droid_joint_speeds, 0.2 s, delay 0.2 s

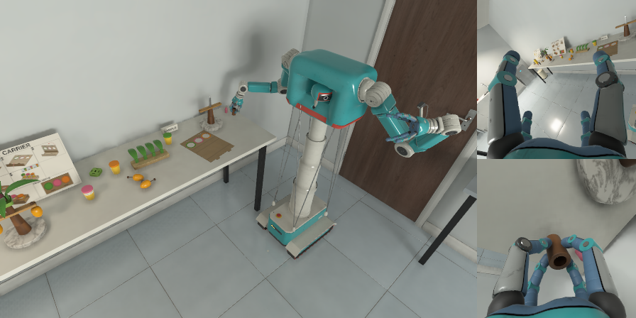R joints -27 23 38 99 30 -75 63, 146 -656 68, 17 -24 -96, -18 -96 21, 25, tips 0 -19 123, 19 0 123, 0 20 123, -20 0 123. L joints -19 35 80 124 -48 95 -110, 188 468 522, 72 -69 -13, -66 -73 21, 126, tips 0 73 123, 73 0 123, 0 -73 123, -73 0 123. Torso joints 625. Base. Camera 1326 840 1163, -49 -60 -64, -78 62 2

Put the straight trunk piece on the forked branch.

[-0.16, 0.14, 0.00, 0.77, -0.30, -0.10, 0.00, 0.92, 0.000, 0.000, 0.000, 0.000, 0.000, 0.000, 0.000, 0.000, 0.000, 0.000, 0.000, 0.000, 0.00, 0.00, 0.00, -0.01, 0.00, 0.00, 0.00, 0.00, 0.000, 0.000, 0.000, 0.000, 0.000, 0.000, 0.000, 0.000, 0.000, 0.000, 0.000, 0.000, 0.000, 0.000, 0.000, 0.00]
